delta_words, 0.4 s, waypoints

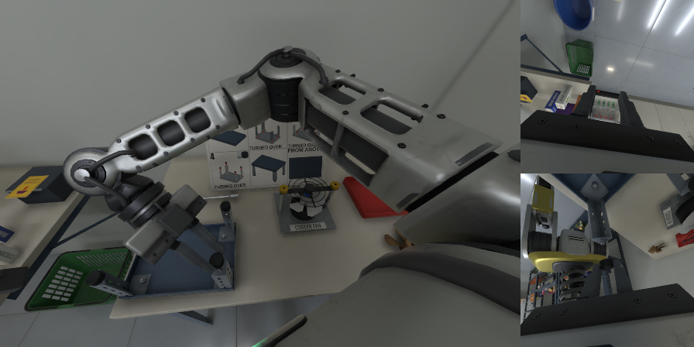R -82 315 106, 64 71 -31, 44 0 90, 23. L -430 324 25, -42 91 -3, 7 0 -100, 42. Base. Head -26 46. Camera 498, 0 72 70, 100 0 0

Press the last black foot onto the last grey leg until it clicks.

R down 6 tipaway 0 close 10 L right 0 tipaway 0 B500500500 E499499
